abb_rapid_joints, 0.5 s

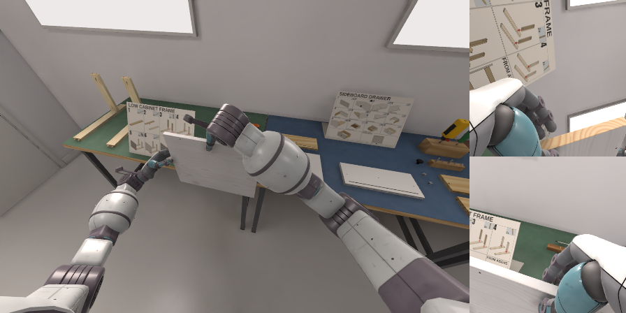R joints 54 17 -52 120 18 -98 81, 610 116 1099, 10 39 -91, 98 -19 3, 12, tips 21 45 153, 33 78 154, 9 77 154. L joints 25 28 -3 62 141 -76 0, 661 315 969, -17 -89 42, -98 19 1, 26, tips 21 -35 152, 34 -81 154, 9 -81 154. Torso joints 555. Base. Head 2 46. Camera 127 3 1537, 69 3 -72, 4 -100 0
T_ROB_R: MoveAbsJ [54.2,16.8,-51.6,120.3,17.8,-97.7,80.9], vmax, fine, tool0;
T_ROB_R: g_MoveTo 12.1;
T_ROB_R: Set_thumb [20.9,45.3,152.6];
T_ROB_R: Set_index [32.8,78.2,154.3];
T_ROB_R: Set_middle [8.8,77.4,154.3];
T_ROB_L: MoveAbsJ [25.5,28.0,-3.2,62.5,141.0,-76.2,-0.2], vmax, fine, tool0;
T_ROB_L: g_MoveTo 25.6;
T_ROB_L: Set_thumb [21.3,-34.8,152.4];
T_ROB_L: Set_index [34.5,-80.7,154.3];
T_ROB_L: Set_middle [9.1,-80.9,154.0];
Set_torso [555.3];
Set_base [0.0,0.0,0.0];
Set_head [2.1,45.9];

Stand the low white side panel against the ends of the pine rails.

T_ROB_R: MoveAbsJ [55.4,19.6,-48.5,122.3,24.2,-96.4,76.1], vmax, fine, tool0;
T_ROB_R: g_MoveTo 0.0;
T_ROB_R: Set_thumb [24.4,72.2,142.0];
T_ROB_R: Set_index [31.4,65.4,150.3];
T_ROB_R: Set_middle [8.2,63.3,148.5];
T_ROB_L: MoveAbsJ [25.1,34.4,0.4,64.9,134.0,-78.9,-9.3], vmax, fine, tool0;
T_ROB_L: g_MoveTo 63.2;
T_ROB_L: Set_thumb [21.2,-14.4,152.7];
T_ROB_L: Set_index [33.5,-101.2,154.5];
T_ROB_L: Set_middle [9.1,-101.7,154.3];
Set_base [-0.1,0.0,0.0];
